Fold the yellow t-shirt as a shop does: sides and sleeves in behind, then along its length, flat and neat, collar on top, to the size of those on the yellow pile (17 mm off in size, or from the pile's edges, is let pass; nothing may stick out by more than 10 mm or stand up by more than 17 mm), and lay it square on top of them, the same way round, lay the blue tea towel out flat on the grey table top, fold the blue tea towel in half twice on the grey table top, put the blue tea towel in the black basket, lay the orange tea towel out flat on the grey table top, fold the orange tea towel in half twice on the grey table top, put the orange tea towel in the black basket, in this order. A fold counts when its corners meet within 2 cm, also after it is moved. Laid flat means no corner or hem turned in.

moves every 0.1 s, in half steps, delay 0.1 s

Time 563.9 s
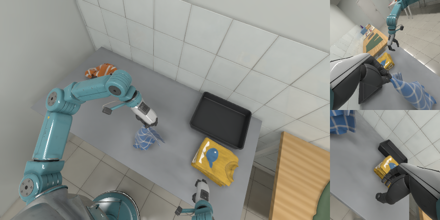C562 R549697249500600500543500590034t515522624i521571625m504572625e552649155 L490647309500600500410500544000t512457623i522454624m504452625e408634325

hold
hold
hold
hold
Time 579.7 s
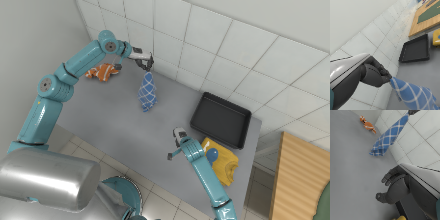C562 R527690307500600500485500599034t515522624i521571625m504572625e561650218 L486641382522597507408523469000t512456623i522454624m504451625e398629337

L490536474499500506500
L488542474499500506500
L488544474497500506500
L486542472497500506500
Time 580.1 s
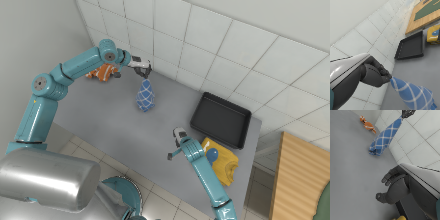C562 R527690307500600500485500599034t515522624i521571625m504572625e561650218 L483650376517598506407518468000t512456623i522454624m504451625e391631340

L486542470497500506500
L486544470497500506500
L486544470497500506500
L486542470497500506500
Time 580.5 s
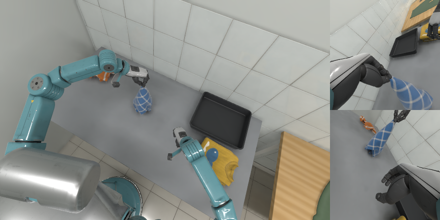C562 R527690307500600500485500599034t515522624i521571625m504572625e561650218 L480660370513599505406514468000t512456623i522454624m504451625e385634342

L484542469497500506500e479502503
L484544469497500506500e477506503
L484542469499500506500e477510503
L487540468499500506500e484506502
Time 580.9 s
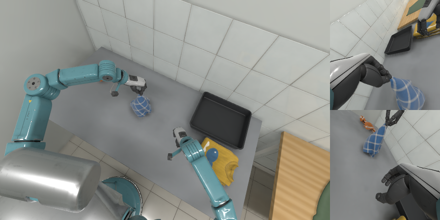C562 R527690307500600500485500599034t515522624i521571625m504572625e561650218 L477669363509600503406510468000t512456623i522454624m504451625e380636343

L487540468497500506500
L486542470497500506500
L484544469497500506500
L485544467497500506500
